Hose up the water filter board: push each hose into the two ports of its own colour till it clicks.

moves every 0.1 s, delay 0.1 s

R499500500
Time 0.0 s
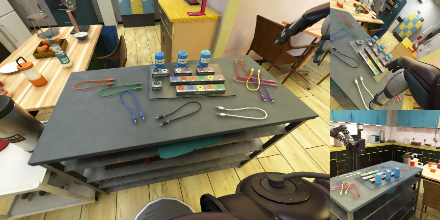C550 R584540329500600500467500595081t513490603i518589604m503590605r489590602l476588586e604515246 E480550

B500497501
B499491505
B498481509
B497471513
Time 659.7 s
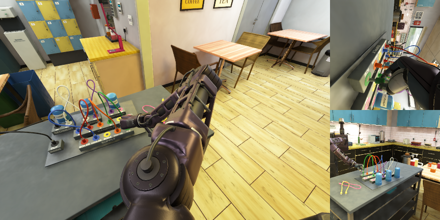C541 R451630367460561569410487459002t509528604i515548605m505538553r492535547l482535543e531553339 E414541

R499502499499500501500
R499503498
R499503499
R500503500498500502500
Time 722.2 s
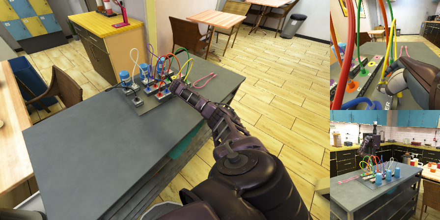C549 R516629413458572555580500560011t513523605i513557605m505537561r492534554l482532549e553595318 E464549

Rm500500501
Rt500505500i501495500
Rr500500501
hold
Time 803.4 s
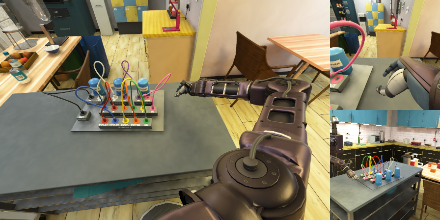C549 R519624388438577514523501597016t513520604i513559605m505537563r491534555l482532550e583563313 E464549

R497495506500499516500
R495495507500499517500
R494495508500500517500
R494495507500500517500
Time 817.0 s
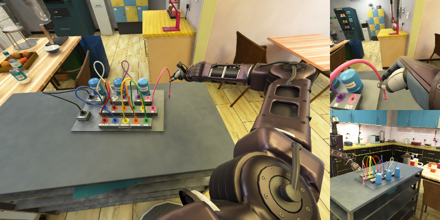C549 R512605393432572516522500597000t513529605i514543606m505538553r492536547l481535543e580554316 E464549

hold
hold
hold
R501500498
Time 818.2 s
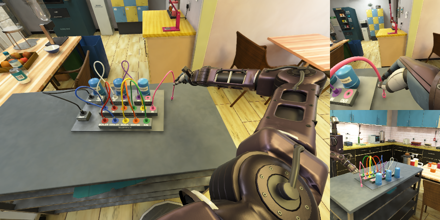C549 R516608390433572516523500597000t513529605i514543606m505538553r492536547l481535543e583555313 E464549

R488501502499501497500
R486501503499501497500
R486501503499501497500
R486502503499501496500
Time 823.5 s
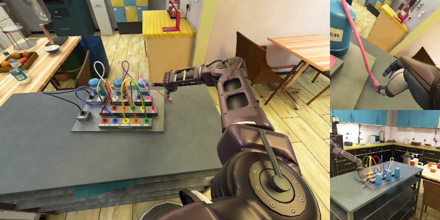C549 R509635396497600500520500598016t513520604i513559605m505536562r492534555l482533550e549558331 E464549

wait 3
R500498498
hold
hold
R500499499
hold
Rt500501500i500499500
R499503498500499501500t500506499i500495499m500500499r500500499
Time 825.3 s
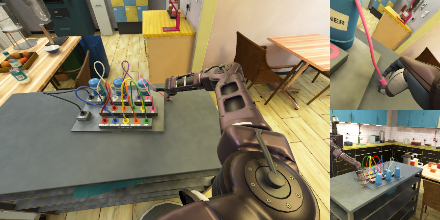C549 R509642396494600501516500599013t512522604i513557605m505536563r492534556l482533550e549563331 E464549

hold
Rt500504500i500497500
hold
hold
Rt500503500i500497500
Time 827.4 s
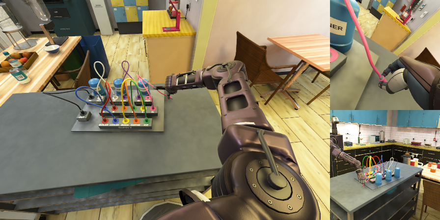C549 R509637396494600501517500599001t512530604i513550605m505537555r492534550l482534545e551560331 E464549

Rt504518493i503483493m500501498r500501498l500501499
hold
hold
hold
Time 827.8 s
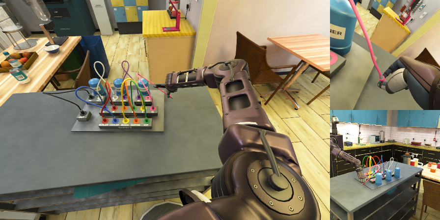C549 R509636396494600501516500599002t514530604i513550605m506537553r492535548l482535544e552560331 E464549

Rt502518493r499501499l500500499
Rt503524489i505477489
Rt503526488i505475488
Rr500501499
hold
R499496498501500502500
R498490498501499507500
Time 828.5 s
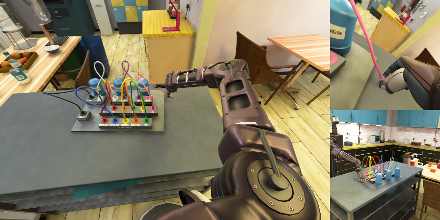C549 R509636396494600501516500599001t514530604i513550605m506538553r491536547l482535543e552560331 E464549

R496485498502498512500
R493481498502497515500
R490480497502497517500e518496494
R486482497502497519500e514496495
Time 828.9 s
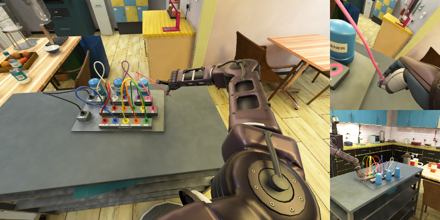C549 R506629396476597503513500599001t514530604i513550605m506538553r492536547l482535543e558558329 E464549

R483486497502498519500
R480490497502498519500
R478495496502497520500t502526487i505475487
R478498496502497519500
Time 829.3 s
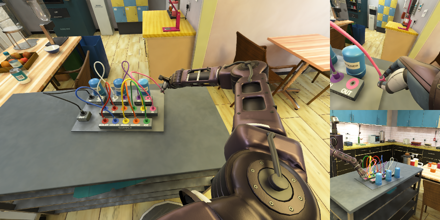C549 R498624395450586505510500600001t514530604i513550605m506538553r492536547l482535543e562559327 E464549

R477500497501497519500
R476502497501497520500
R476504497501497519500
R477505496501497519500
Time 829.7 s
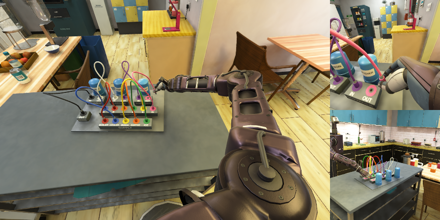C549 R487624394427569503505500600001t513530604i513550605m506538553r492536547l482535543e562566326 E464549

R481505497501498517500
R486505498501499513500
R491503499501499508500
hold
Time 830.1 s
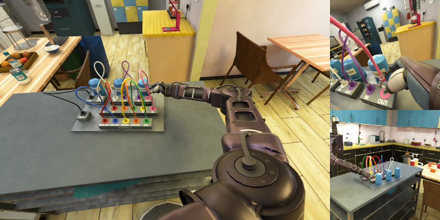C549 R479626393414552502502500600001t513530604i513550605m506538553r492536547l482535543e559578324 E464549

R499499498500500501500
hold
hold
hold
R499501499
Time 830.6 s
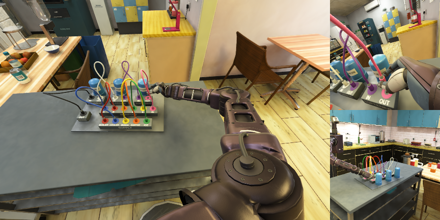C549 R479626393413550502502500600001t513530604i513550605m506538553r492536547l482535543e559580324 E464549

R498503498501500499500
R498505497502500499500
R498506497502500499500
R499505498502500498500
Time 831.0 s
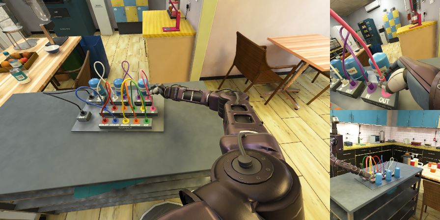C549 R478628393414551502502498600001t513530604i513550605m506538553r492536547l482535543e558583323 E464549

R499503498502500498500
R499503498
R499503498t502525488i505474487
R499503499
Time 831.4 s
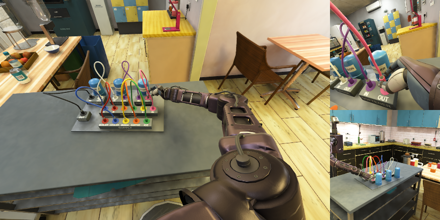C549 R478630393415552503502496600001t513530604i513550605m506538553r492536547l482535543e558584322 E464549

R499503499
R499503498500500498500
R500503498500500496500
hold
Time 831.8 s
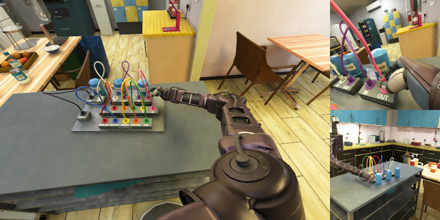C549 R478631393416554503501496600001t513530604i513550605m506538553r492536547l482535543e557585322 E464549

R500501499
hold
hold
R501501499t503528486i506472485
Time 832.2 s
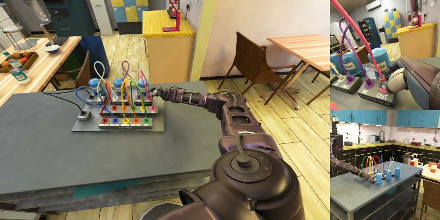C549 R478632393417555503501496600001t513530604i513550605m506538553r492536547l482535543e557584323 E464549

Ri506471484
R501504498
R501506498
R501508498500500500500
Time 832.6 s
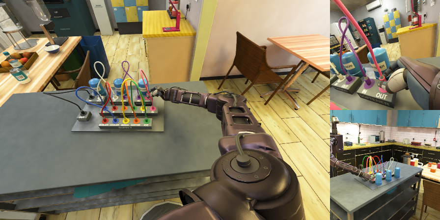C549 R479632393417555503501496600001t514530604i513550605m506538553r492536547l482535543e557584323 E464549

R500509498
R500509498
R500510497
R500512497
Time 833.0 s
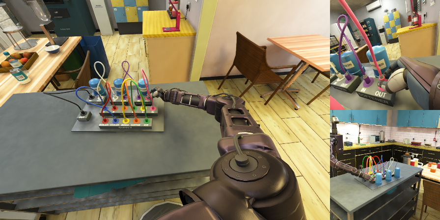C549 R479634393416554504502496600001t515530604i514550605m506538553r492536547l482535543e556587322 E464549

R500513497
Rt500528486
Rt501528485
R500510497
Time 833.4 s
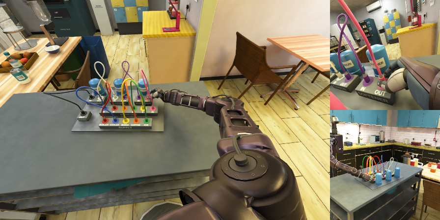C549 R479635393416554504502496600001t516531604i514551605m506538553r492536547l482535543e556588322 E464549

hold
hold
R500501499t501526487i505472485
R500495500t500524489i504474487
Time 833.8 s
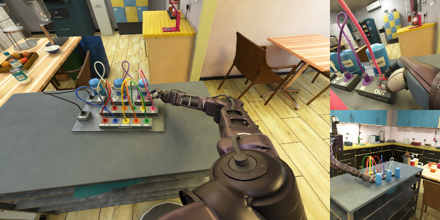C549 R478635393416554504502496600000t516531603i514551605m506538553r492536547l482535543e556588322 E464549

R500494500t500522490i504476489
Rt501522490i504477489
Rt502522490i503478490
Rt503521491i504479491
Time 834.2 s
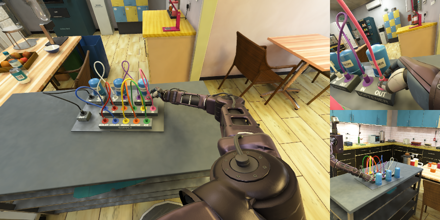C549 R478634392417555503501497600001t514530604i513550605m506537553r492536547l482535543e556586322 E464549

Rt502516494i502484494
Rt500506498i500494498
Rt500499500i500501500
Rt500497500i500503500
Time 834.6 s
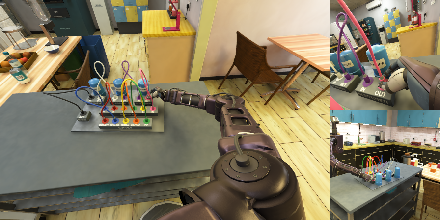C549 R478634393417555503502497600003t513529604i513551605m506537553r492536547l482535543e556586322 E464549

Rt501496500i500505500
Rt501493500i500507500m500499504r500499503l500500502
Rt500494500i500504500m500500505l500499503
Rt499497500m500501506r500498506l500498505
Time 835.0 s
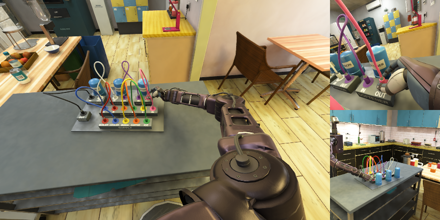C549 R478633393416555503502496600011t514523604i513557605m506537554r492535548l482535543e556585322 E464549

R500500498t499497500i500501500m500500505r500500504l500499503
R504497498m500500502r500500503
R510493498m500500502r500500502l501500501
R520487497m500500502l501500501
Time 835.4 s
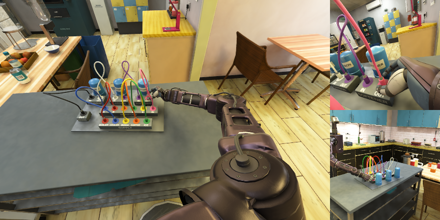C549 R481632393417555503502496600016t513520604i513559605m506537560r492535553l482533547e558584322 E464549

R528482496500501501500r500500502
R535479494500502502500l500500501
R539477492499502502500m500500501r500500501l500500501
R541476489499502502500r500499501l500500501
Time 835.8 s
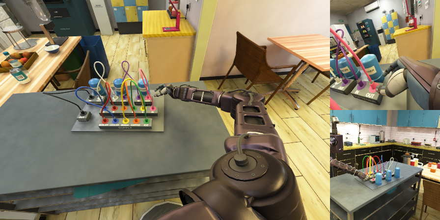C549 R492626391416554505504497600016t513519604i513559605m506537561r492535555l482533548e567580320 E464549

R541478487498502502500l500500501
R539480485499502502500
R537481484499502503500
R530485486499502502500
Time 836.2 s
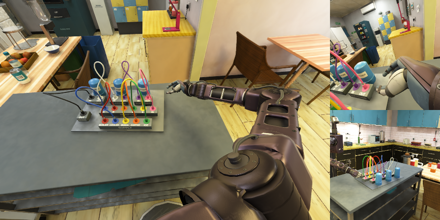C549 R509616386414551507507499600016t513519604i513559605m506537562r492534556l482533549e582570312 E464549

R520489489
R515492492499501501500
R509495495
hold
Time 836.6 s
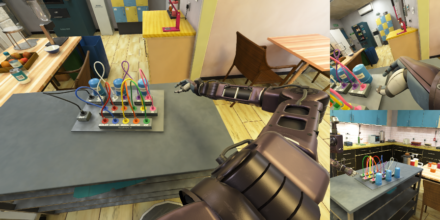C549 R518612382414550508509500600016t513519604i513559605m506537562r492534556l482533550e589565306 E464549

hold
hold
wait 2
R499500498
hold
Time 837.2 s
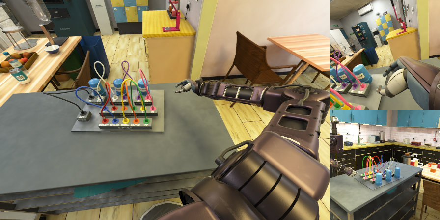C549 R519612382414550508509500600016t513519604i513559605m506537562r492534556l482533550e590564305 E464549

hold
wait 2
R499500499
hold
hold
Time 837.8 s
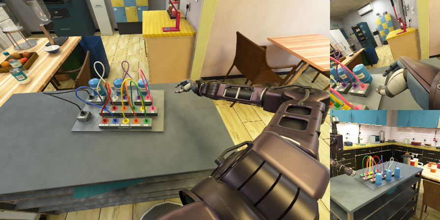C549 R518612382414550508509500600016t513519604i513559605m506537562r492534556l482533550e590564305 E464549

hold
hold
hold
hold
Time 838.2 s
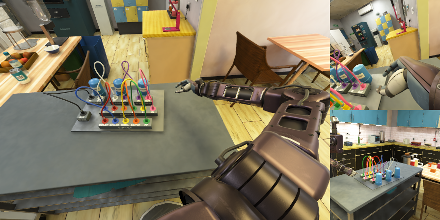C549 R518612382414550508509500600016t513519604i513559605m506537562r492534556l482533550e590564305 E464549

hold
hold
hold
hold
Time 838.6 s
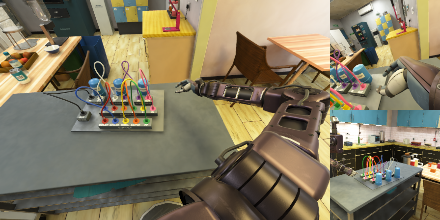C549 R518612382414550508509500600016t513519604i513559605m506537562r492534556l482533550e590564305 E464549

done
